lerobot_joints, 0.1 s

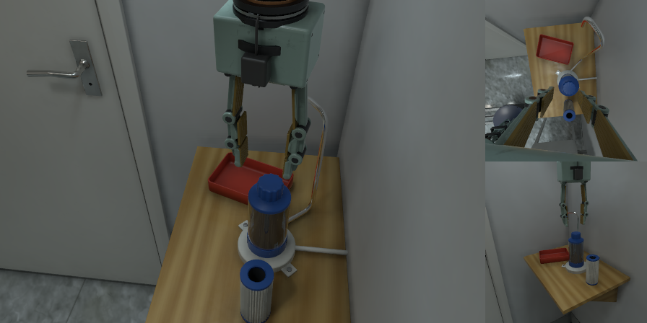R joints -37 47 70 0 63 140, 787 568 260, 1 0 -100, 97 -23 1, 68. Torso joints 143. Camera 812 83 711, -9 72 -69, 99 12 0
{"j1.pos": -37.0, "j2.pos": 46.6, "j3.pos": 69.8, "j4.pos": -0.1, "j5.pos": 63.2, "j6.pos": 140.4, "grip.pos": 38, "t1.pos": 143.4}

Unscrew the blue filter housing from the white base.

{"j1.pos": -36.9, "j2.pos": 47.6, "j3.pos": 68.2, "j4.pos": 0.1, "j5.pos": 64.2, "j6.pos": 157.2, "grip.pos": 38, "t1.pos": 143.4}
